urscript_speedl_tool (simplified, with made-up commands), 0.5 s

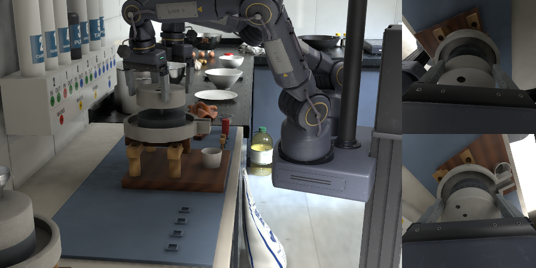R -86 312 1438, -4 100 -6, 84 0 -54, 108. L -142 312 1346, 6 99 15, -86 -2 52, 100. Base. Camera 565, 0 30 95, 100 0 0

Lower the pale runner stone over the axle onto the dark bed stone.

right: speedl(in_tool([0.003, -0.001, 0.019, 0.00, 0.00, 0.00]), a=5)
right: rq_move(32)
left: speedl(in_tool([0.005, 0.000, 0.020, 0.00, 0.00, 0.00]), a=5)
left: rq_move(32)
set_base([0.000, 0.000, 0.000])
